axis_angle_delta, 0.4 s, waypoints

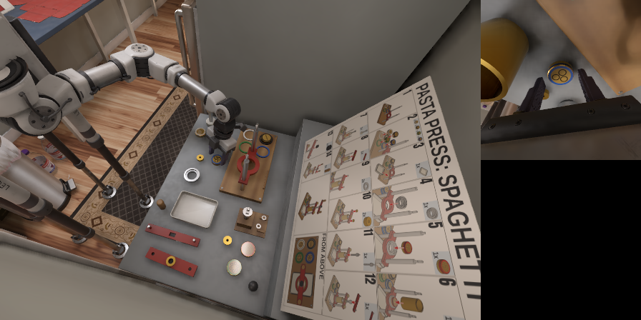R 657 199 29, -12 -19 -97, 86 -51 -1, 58. Camera 834 -251 753, -10 54 -84, 96 27 6

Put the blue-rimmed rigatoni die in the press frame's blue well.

position: 0.0 0.0 -0.8; rotation: 0.50 -0.86 0.10 0.1; gripper: 3.0
